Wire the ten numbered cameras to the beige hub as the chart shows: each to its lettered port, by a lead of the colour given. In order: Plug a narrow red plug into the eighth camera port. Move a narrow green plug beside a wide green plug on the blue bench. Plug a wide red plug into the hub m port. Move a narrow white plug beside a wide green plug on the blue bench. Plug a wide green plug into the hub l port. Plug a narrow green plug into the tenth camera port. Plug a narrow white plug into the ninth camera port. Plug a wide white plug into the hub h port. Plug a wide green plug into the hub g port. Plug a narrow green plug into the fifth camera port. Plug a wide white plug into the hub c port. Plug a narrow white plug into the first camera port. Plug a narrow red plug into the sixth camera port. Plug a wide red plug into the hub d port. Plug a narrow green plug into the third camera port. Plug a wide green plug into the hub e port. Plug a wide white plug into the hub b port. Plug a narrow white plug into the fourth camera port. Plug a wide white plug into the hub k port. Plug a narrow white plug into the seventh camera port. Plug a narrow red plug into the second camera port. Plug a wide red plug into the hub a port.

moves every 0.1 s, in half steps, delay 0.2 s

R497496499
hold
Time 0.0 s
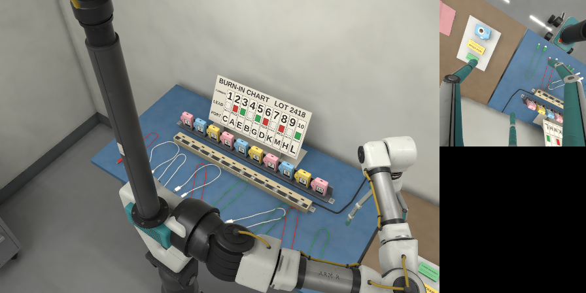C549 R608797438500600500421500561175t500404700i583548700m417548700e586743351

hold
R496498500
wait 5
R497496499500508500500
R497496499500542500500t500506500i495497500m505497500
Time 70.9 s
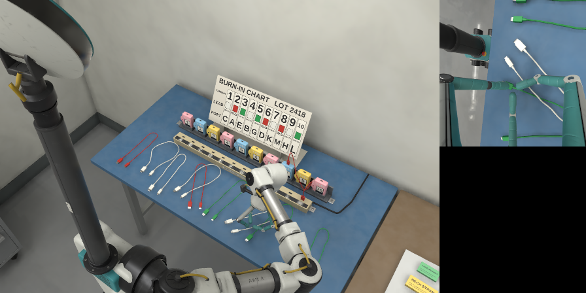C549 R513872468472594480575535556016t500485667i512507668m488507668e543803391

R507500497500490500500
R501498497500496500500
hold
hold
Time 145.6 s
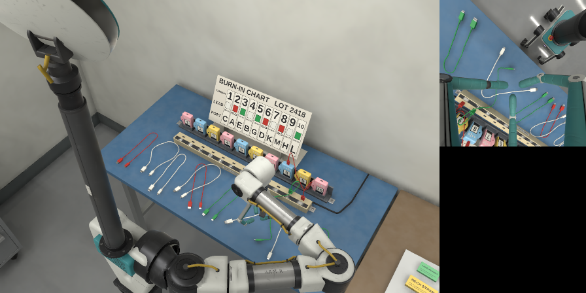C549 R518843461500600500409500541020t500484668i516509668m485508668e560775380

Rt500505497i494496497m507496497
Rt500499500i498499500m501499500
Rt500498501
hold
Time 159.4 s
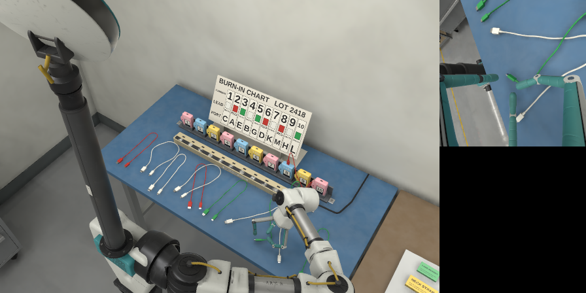C549 R524872459455589502589545497034t500458680i512507667m488508668e559786368

R476556504t500497502
R486538504500496500500t500497502
R494518501t500496502
Rt500496502
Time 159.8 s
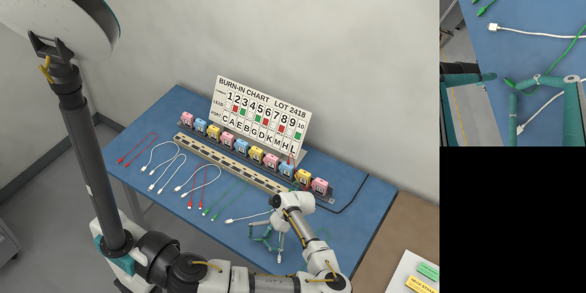C549 R521880460454589500589546499036t500455683i512507667m488508668e559790371

Rt500496502
Rt500496502
Rt500496502
Rt500516493i498499500m502498500
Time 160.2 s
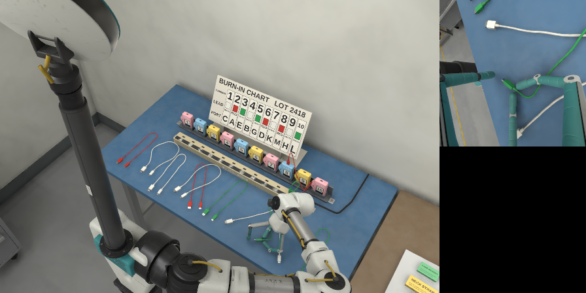C549 R521881460454589500589546499040t500449686i512507667m488508668e559791372

R500498500t500520486i496498500m504497500
Rt500516486i496498500m504497500
R500498500t500507489i496497500m504498500
R500498500t500505495i496497500m504498500
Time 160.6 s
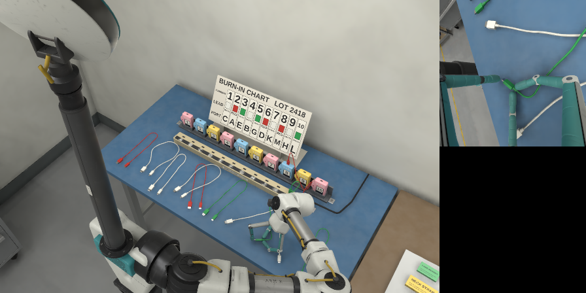C549 R521881460454589500589546499021t500468671i508505667m491505668e559791372

Rt500505497i496498500m504498500
R500500500t500505500i500501500m500500499
R500500500t500505500m500501499
R502498499t500505500
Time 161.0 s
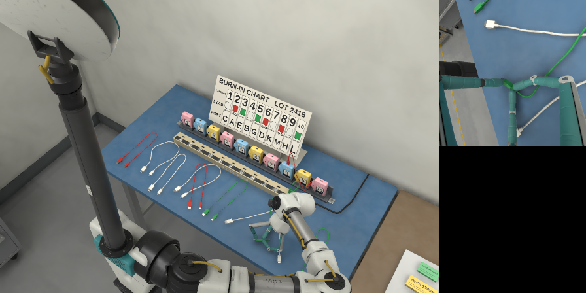C549 R521882460454589500589546499015t500474667i507503668m493503668e559791372

R499494498t500505500
R499488498t500505500
R497478499t500505500
R500466500t500505500
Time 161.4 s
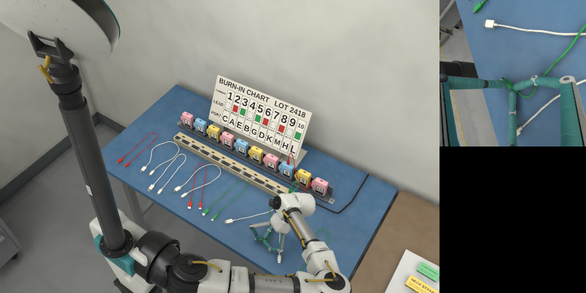C549 R522881460454589500589546499012t500481668i508505668m492504667e559790371

R502456499t500505500
R506448499t500505500
R511446500t500505500
R513450499t500505500
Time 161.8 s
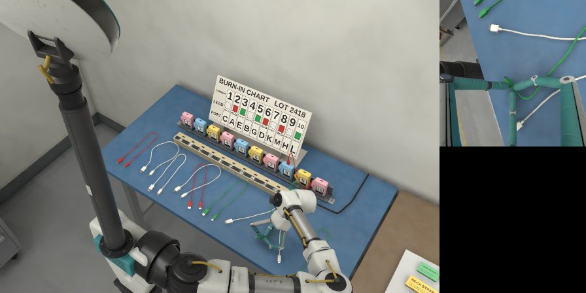C549 R523875460454589500589546499007t500487667i508505668m492504667e559788370

R508466499t500505500
R504484498t500505500
Rt500505500
Rt500501499i497498498m502499499
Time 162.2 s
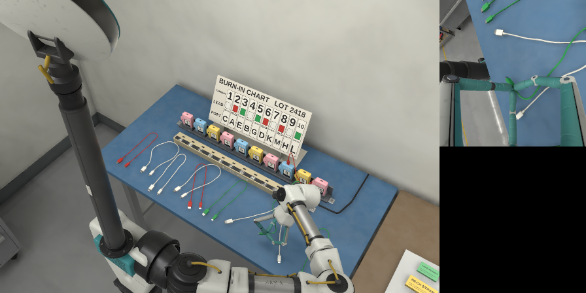C549 R525868460454589500589546499003t500494668i508505668m492504667e559786369

Rt500502497i494496496m506497497
Rt500506495i489493494m511494494
Rt500507496i489494494m511494494
hold
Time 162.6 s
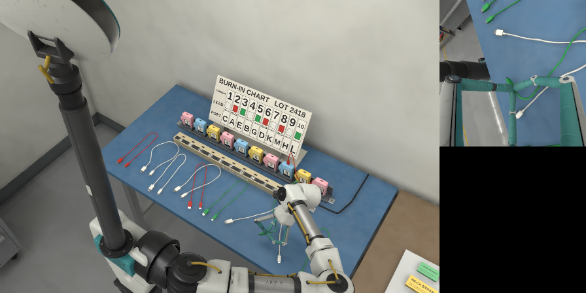C549 R525868460454589500589546499000t500497665i507503667m493503667e559786369

hold
R502482504509486496500
R507466510516474493500
R513456514521464489500e502482499
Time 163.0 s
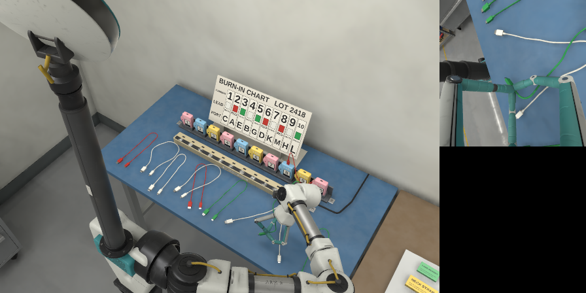C549 R525868460454589500589546502000t500498665i507503668m493503668e559786369

R515458515521462489500e502478505
R519462518521462489500e502484504
R522464521522462490500
R525466522522462490500
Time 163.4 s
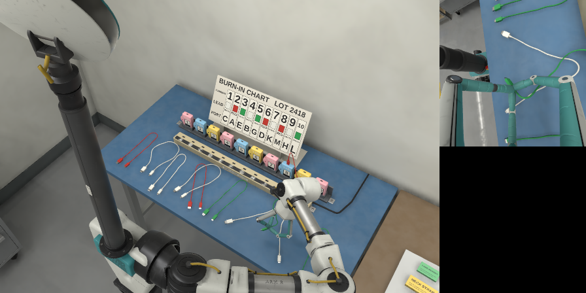C549 R529861463460592503588538528000t500498665i507503668m493503668e560782370

R528468523522462490500
R528470523523462488500
R528472525523462488500
R528472525524462490500
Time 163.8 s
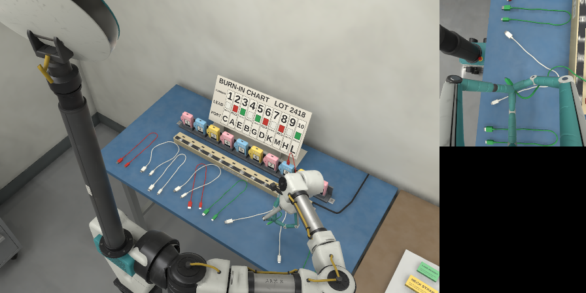C549 R535855468465594507579525556000t500498665i507503668m493503668e560781371

R529474527522462490500
R531476526522464490500
R531478526521464489500
R531478526523464488500
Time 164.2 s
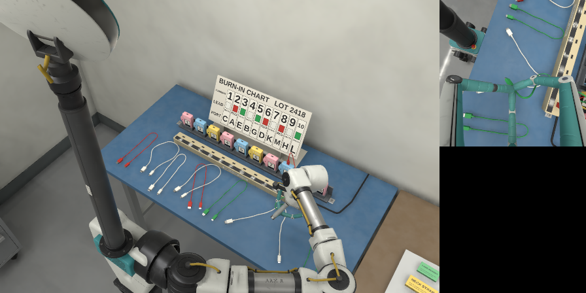C549 R541851473468594513565512575000t500498665i507503668m493503668e560781372

R531480526523462488500
R532480528524462490500
R533482529524462490500e501498506
R534482529523462488500e501496506
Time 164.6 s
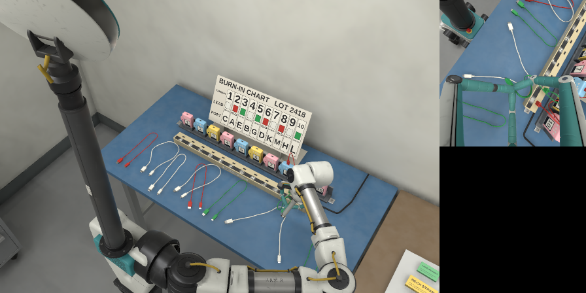C549 R547847478471594519546496589000t500498665i507503668m493503668e560781372

R534484529523462488500e501496513
R533482529521462489500
R533484529522462490500
R533486529522462490500
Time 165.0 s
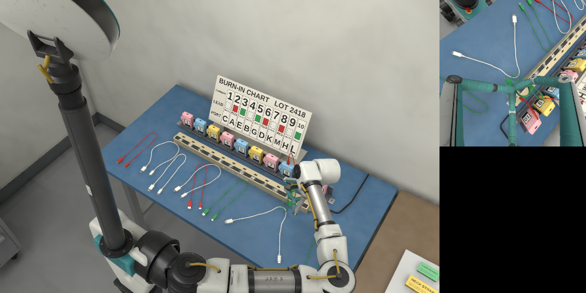C549 R553845483472593525526483595000t500498665i507503668m493503668e560780374

R534488527524464490500
R533488529523464488500
R532488528521466489500
R526490526518470490500
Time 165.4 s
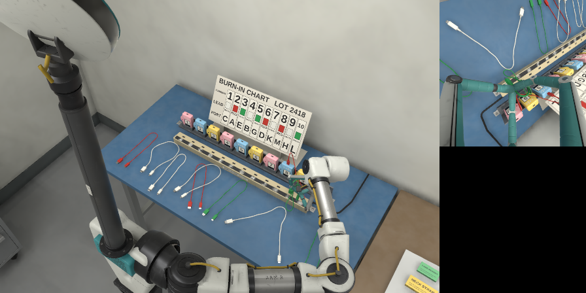C549 R560843489471591531502468595000t500498665i507503668m493503668e560781377

R522492521515474494500
R518494516513478494500
R516494517512480493500
R522494521516476491500
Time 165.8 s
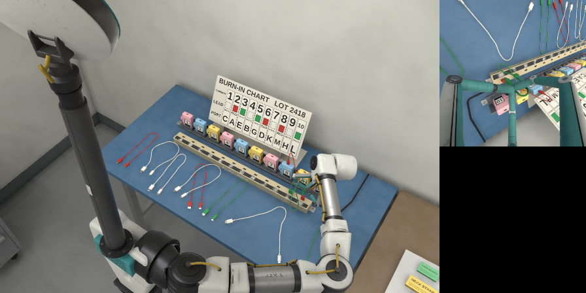C549 R565842494469589535482459589000t500498665i507503668m493503668e560782380

R527492527519468489500
R533494531522464490500
R532496534522462490500
R533498531522464490500
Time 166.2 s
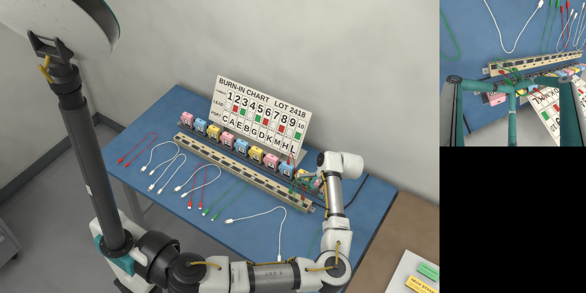C549 R569841498467586538466451580000t500498665i507503668m493503668e559783384

R532500532523464488500e494504546
R532502532523464488500
R534504533523464488500
R537512539519466489500
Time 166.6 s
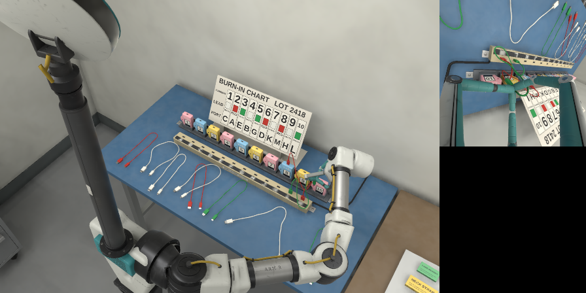C549 R576841504463583542446444563000t500498665i507503668m493503668e558784392

R538522542516472491500
R531532541510482493500
R522536530
R511526515
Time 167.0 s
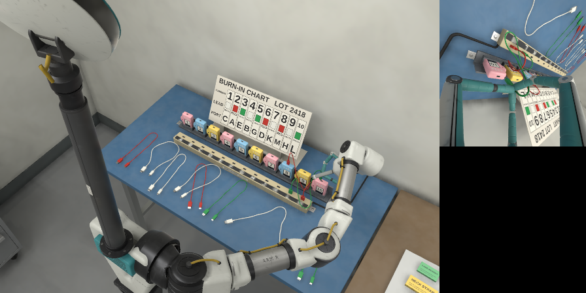C549 R583846513459580544433441545000t500498665i507503668m493503668e554785407

hold
R498500501
hold
hold
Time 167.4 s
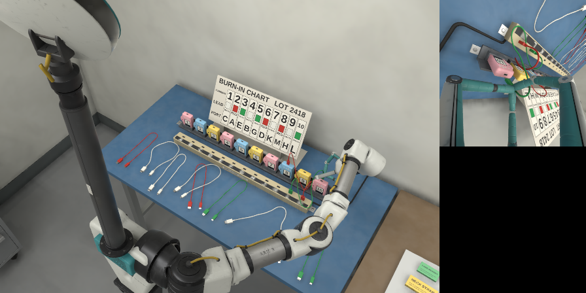C549 R584849514459580544432441545000t500498665i507503668m493503668e552786412

hold
hold
R494496496500500500500
R493496494
hold
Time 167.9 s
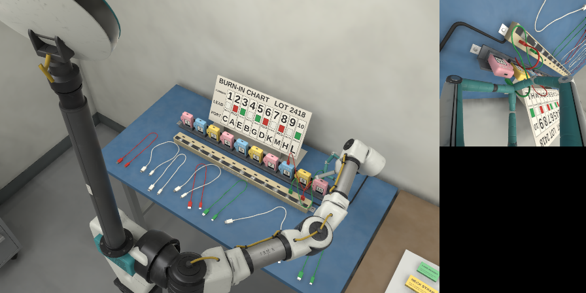C549 R584849514460580544432442545000t500498665i507503668m493503668e552786412

hold
hold
R494496501
hold
hold
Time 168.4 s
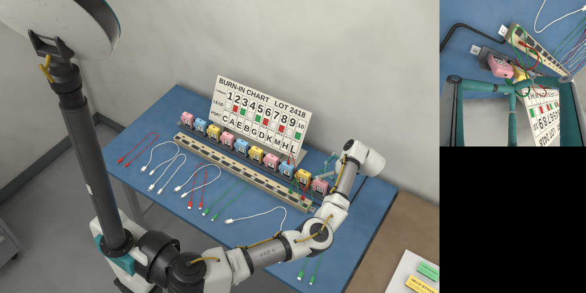C549 R584849514460580544432441545000t500498665i507503668m493503668e552786411

hold
R502500499498498505500
R500502500495496509500
R496504500495496509500
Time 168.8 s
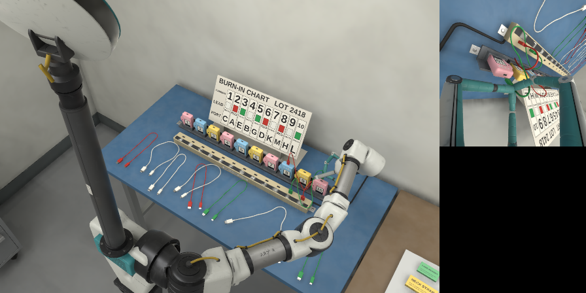C549 R584849514459580544432441545000t500498665i507503668m493503668e552786413

R490504498
hold
R493498494
hold
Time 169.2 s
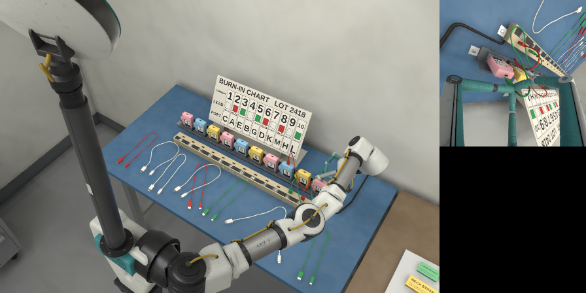C549 R584850514455579541434439545000t500498665i507503668m493503668e547784423

hold
hold
hold
hold
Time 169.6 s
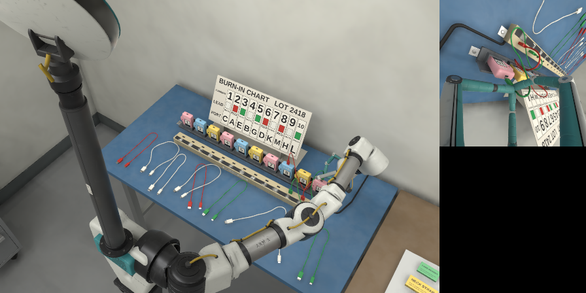C549 R584850514455579541434439545000t500498665i507503668m493503668e547784423

R492498497
R491500495
hold
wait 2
R492498497
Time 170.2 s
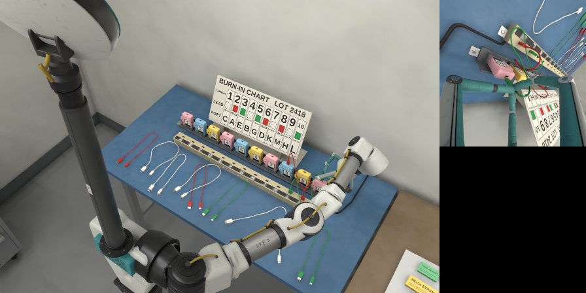C549 R584850514455579541434439545000t500498665i507503668m493503667e547784423

hold
hold
hold
hold
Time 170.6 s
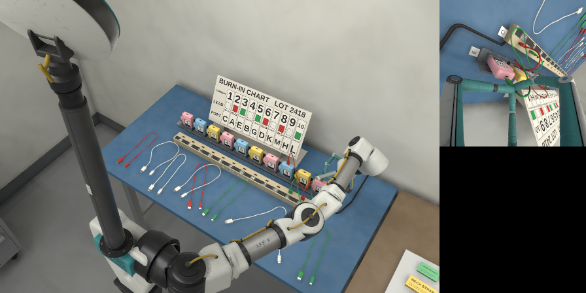C549 R584850514455579541434439545000t500498665i507503668m493503667e547784423

R492500497
hold
hold
hold
R493496494
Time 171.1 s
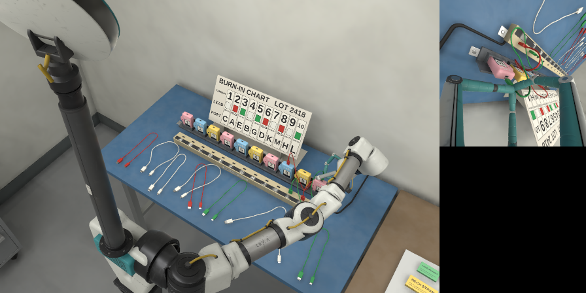C549 R584851514455579541434439545000t500498665i507503668m493503667e547784423

R491494495
R491492495
hold
R489494496501502502500
R491498495
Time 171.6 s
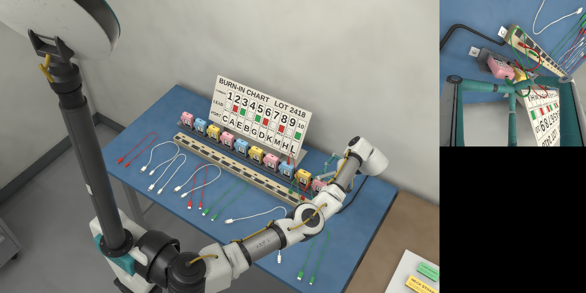C549 R584850514455579541434439545000t500498665i507503668m493503668e548784422

R491502495
R492504497
R492504497
R492506497
